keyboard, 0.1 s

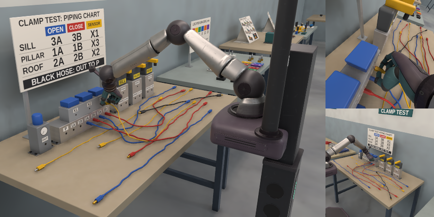R -268 580 1501, -39 92 10, 46 10 88, 2, tips 19 34 106, 19 58 108, 6 45 62, -11 43 55, -22 42 50. Base. Camera 671, 1 37 93, 100 -2 0

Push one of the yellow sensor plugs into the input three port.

> a2 w1 i1 x2 thumb 0 2 -1 index 1 -3 -1 ring 0 0 1
